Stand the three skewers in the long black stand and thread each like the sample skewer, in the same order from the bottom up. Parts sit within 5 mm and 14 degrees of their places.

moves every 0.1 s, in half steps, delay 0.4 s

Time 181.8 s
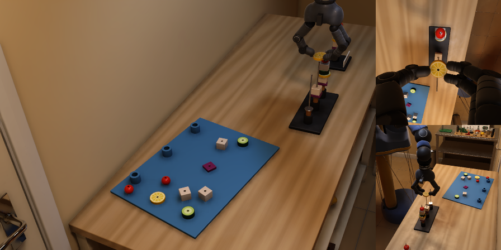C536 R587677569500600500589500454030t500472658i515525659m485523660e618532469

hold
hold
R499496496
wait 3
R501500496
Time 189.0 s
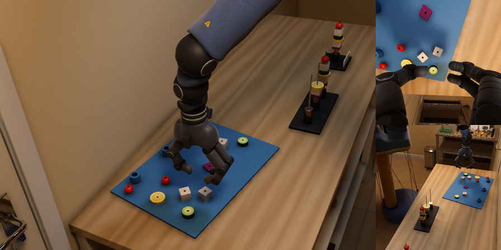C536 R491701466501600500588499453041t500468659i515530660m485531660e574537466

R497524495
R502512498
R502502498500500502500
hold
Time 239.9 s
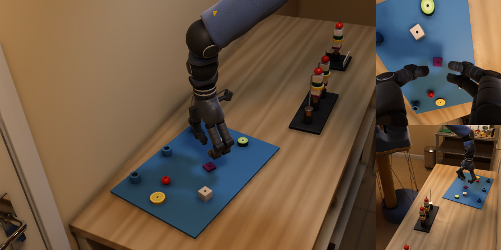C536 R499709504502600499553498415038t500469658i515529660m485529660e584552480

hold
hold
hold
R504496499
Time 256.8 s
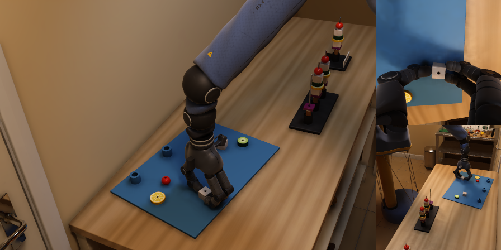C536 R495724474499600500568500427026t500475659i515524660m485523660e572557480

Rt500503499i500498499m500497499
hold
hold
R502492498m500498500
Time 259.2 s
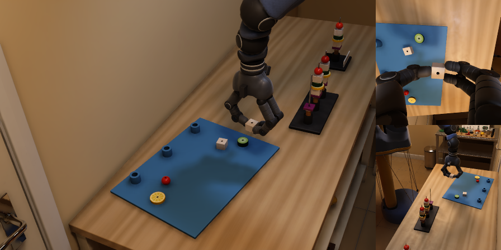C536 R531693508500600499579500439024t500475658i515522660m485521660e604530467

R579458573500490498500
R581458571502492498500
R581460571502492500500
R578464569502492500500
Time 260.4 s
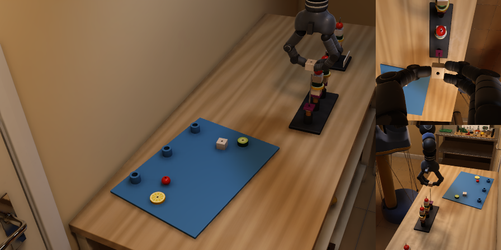C536 R578674551500600500588500453024t500475658i515522660m485521660e619523460

hold
R499502496
R498508492
R498510492
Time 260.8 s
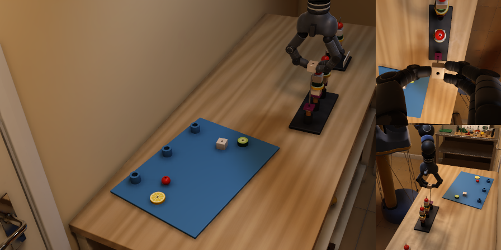C536 R578676552500600500589500454024t500475658i515522660m485521660e619525462

R499508494
R499506494
R501506494
R501506494
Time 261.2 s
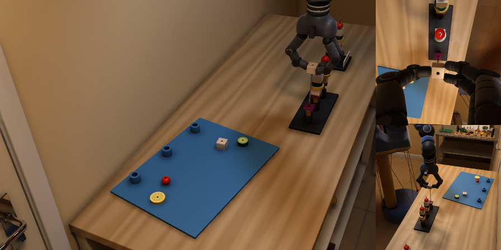C536 R578678551500600500589500454024t500475658i515522660m485521660e619525462

R501506496
R502510498
R502518502
R502528502
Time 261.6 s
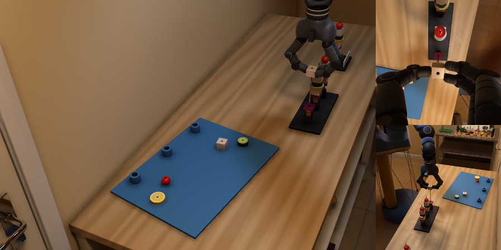C536 R578680551500600500589500454024t500475658i515522660m485521660e619526463

R502538500
R502550498
R502562498
R500568498
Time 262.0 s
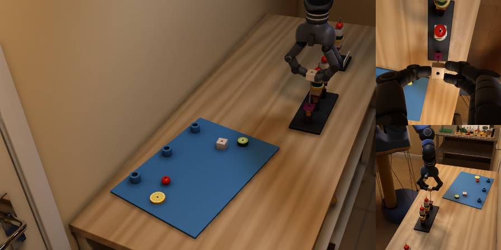C536 R578684551500600500589500454024t500475658i515522660m485521660e619527464

R500566498
R502552498
R502534498
R501514496
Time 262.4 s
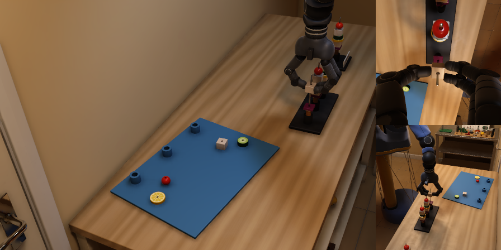C536 R578696551500600500589500454024t500475658i515522660m485521660e618533470

hold
R502496498
hold
Rt500502500i500498500
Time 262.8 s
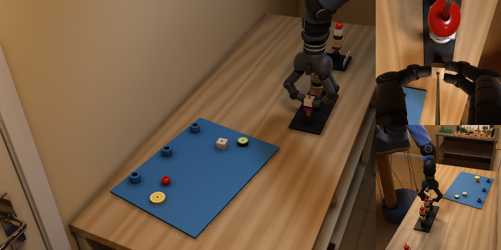C536 R578706551500600500589500454024t500475658i515522660m485521660e617540475

R502498500t500501500i500499500m500499499
R502500498t500499500i500501500m500501500
Rt500498500i500503500m500502500
Rt500496500i500504500m500504500
Rt500495500i500505500m500505500
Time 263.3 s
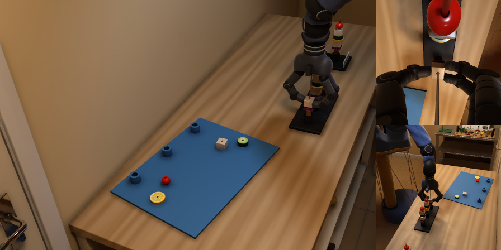C536 R578707551500600500589500454024t500475658i515522660m485521660e617540475

Ri500505500m500506500
hold
hold
R502478500t500498500i500503500m500503500
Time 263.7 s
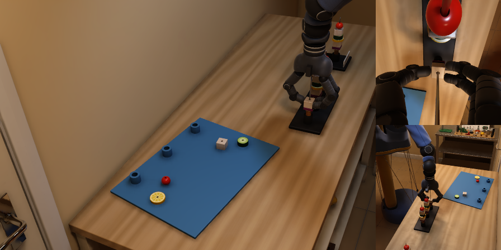C536 R578707551500600500589500454029t500473658i515524660m485523660e617541476

R502456500t500495500i500506500m500506500
R502426498i500505500m500505500
R501406496
R499390496
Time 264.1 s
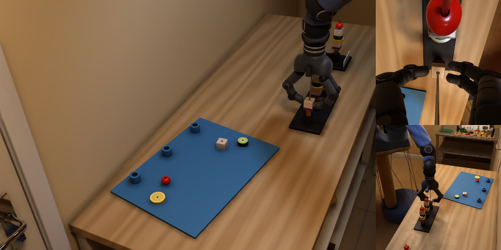C536 R578707551500600500589500454038t500469658i515529660m485529660e617541476

R490394490
R461424471
R433460453
R414492443498500498500
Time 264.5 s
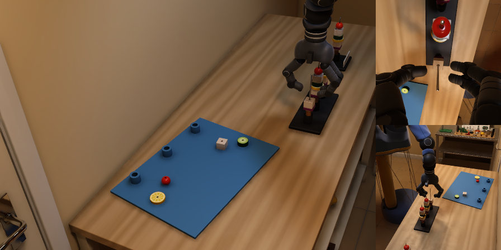C536 R578694551500600501589500454047t500464658i515534660m485534660e618533469

R410506442
R409516438
R411518437
R413518437
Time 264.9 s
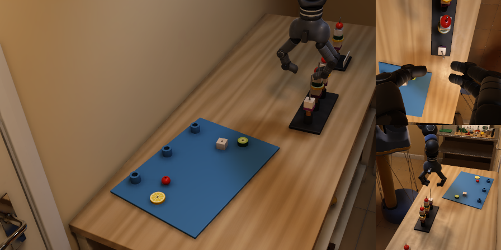C536 R570678545500600501589500454048t500464658i515534660m485534660e617523461

R413518439
R411520437
R411520439500500500500
R411520439
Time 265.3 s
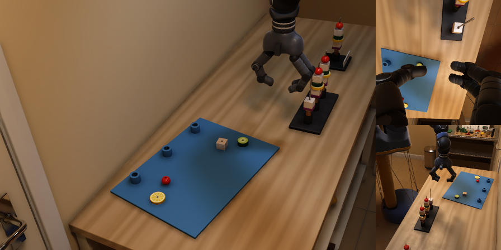C536 R551681533501600500589499454048t500464658i515534660m485534660e609524461

R413520439
R413518437
R413518437
R413518439498500500500e435532514
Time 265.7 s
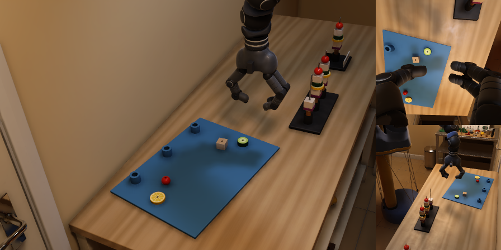C536 R531685520501600500589499454048t500464658i515534660m485534660e600526463

R411518439e430532509
R411520439
R413520439
R413518439
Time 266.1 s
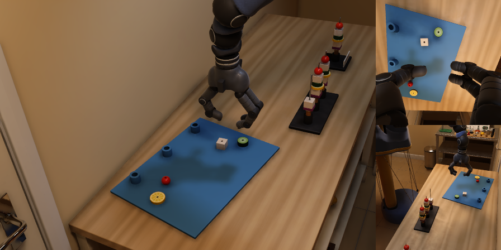C536 R512690508501600500589499454048t500464658i515534660m485534660e589531466

R413516439
R413518437
R413520439e416534489
R423526447
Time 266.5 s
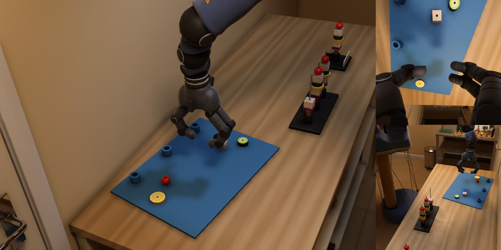C536 R493695495502600499588498453048t500464658i515534660m485534660e575536466

R437532454
R456536466
R473534477
R485530489
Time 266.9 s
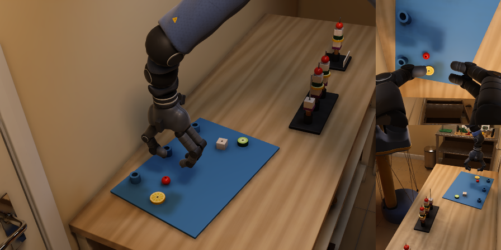C536 R474700482502600499588498453048t500464658i515534660m485534660e559542464

R495524495
R502512498500500500500
R503502497
hold
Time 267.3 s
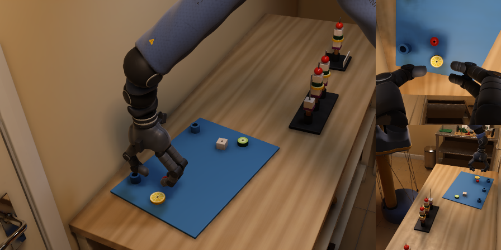C536 R463708475502600499588498453048t500464658i515534660m485534660e548548463

hold
hold
R503518497500500502500
R503540497
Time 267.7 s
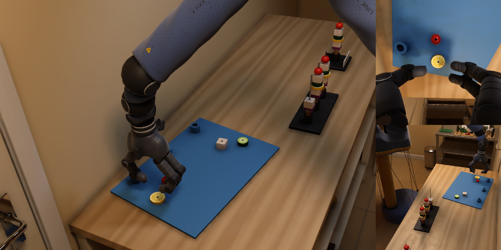C536 R462712475502600499589497454048t500464658i515534660m485534660e545550463

R503552497500500502500
R502550498
R503538497
R504524499
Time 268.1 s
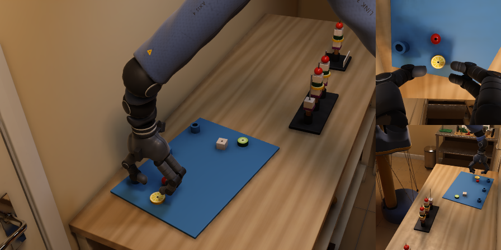C536 R462715475502600499588498453048t500464658i515534660m485534660e545551463

R502508498
hold
R502500498
hold
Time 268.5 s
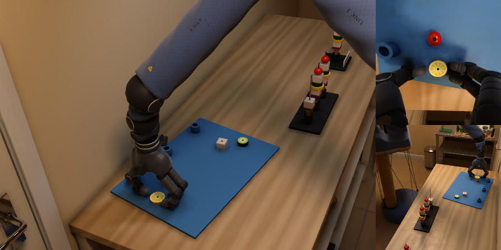C536 R462725474501600499589499454048t500464658i515534660m485534660e542558466

Rt500504501i500496501m500496501
hold
Ri500495500m500495500
Rt500506500i500495500m500495500
Ri500495500m500495500
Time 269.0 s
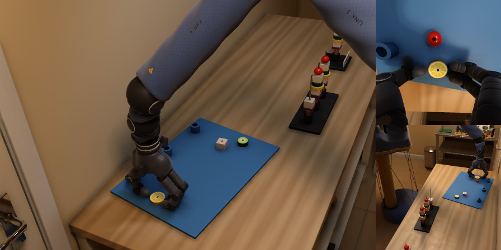C536 R463726474501600499589499454048t500464658i515534660m485534660e541559466

Ri500495500m500495500
Rt500498500i500500501m500495500
Ri500501500m500495500
Rt500499500i500499500m500501500
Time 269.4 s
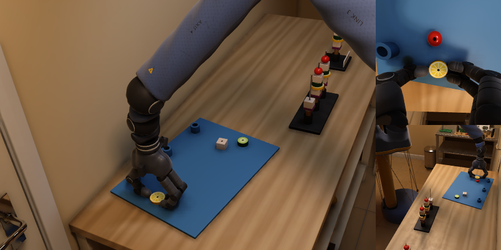C536 R462726475501600499589499454037t500470658i515529660m485529660e541559466

Rt500502500m500501500
Rt500504499i500497499m500500499
Rt500505499i500496499m500497499
hold
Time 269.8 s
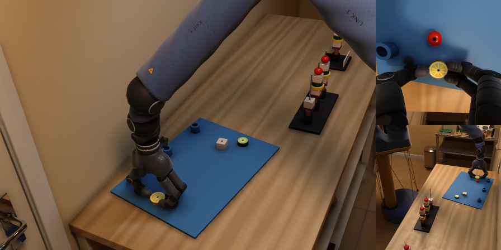C536 R462726474501600499589499454033t500470658i515527660m485524660e541559466

Rt500504499i500496499m500496499
hold
Rt500504499i500496499
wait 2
R503494497
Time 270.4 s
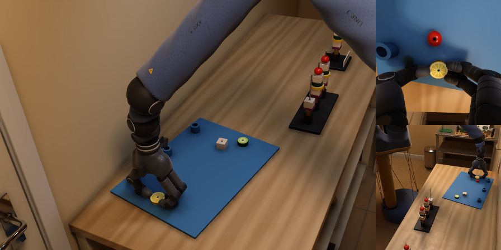C536 R462726474501600499589499453031t500472658i515526659m485524659e541559466

R503492497
R502486498
R502482498
R502476498
R502472500
R502462500
R506456499
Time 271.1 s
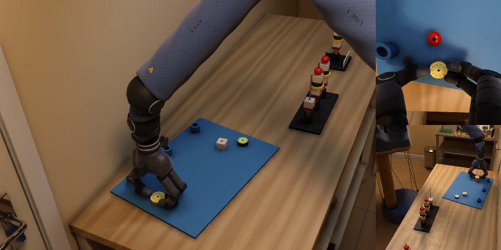C536 R463725474501600499589499453030t500472658i515525659m485524659e542558466

R515446505
R530442516e533470499
R555448535e551470508
R578458551e565476517
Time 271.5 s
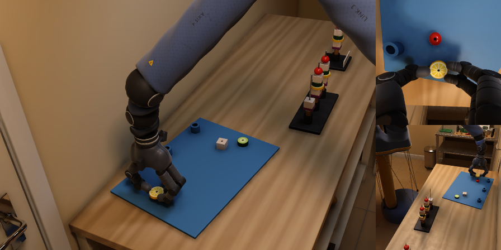C536 R462720475501600499589499453030t500472658i515525659m485524659e544555465

R592466558e572480521
R593466560e571478518
R593466560e566478511
R592466558e562476505
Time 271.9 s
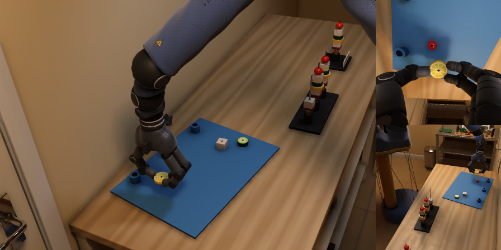C536 R468709479500600499589499453030t500472658i515525659m485524659e553547466

R592466558e560476502
R593466560e557476500
R593466560e555478499
R592468558e552480495
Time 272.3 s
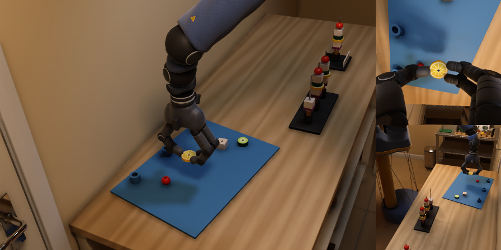C536 R485703490500600499589500454030t500472658i515525659m485524659e571541469

R592466558e549480492
R593466560502500500500e547482492
R593466560e543484493
R592466558e540486494
